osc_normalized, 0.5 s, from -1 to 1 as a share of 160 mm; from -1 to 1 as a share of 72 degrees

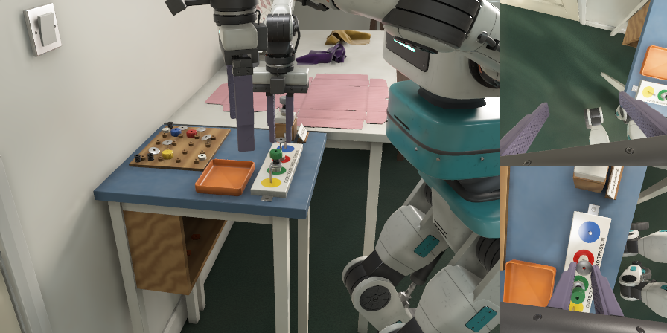R 357 -188 78, 0 0 -100, -95 31 0, 27. L 481 166 258, 0 0 -100, 0 -100 0, 128. Base. Camera 544 917 561, -9 -89 -45, -99 12 -4

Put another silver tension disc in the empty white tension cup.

[-0.001, 0.000, -0.103, 0.000, 0.000, 0.000, 0.70, 0.000, 0.000, 0.000, 0.000, 0.000, 0.000, -1.00, 0.000, 0.000, 0.000]
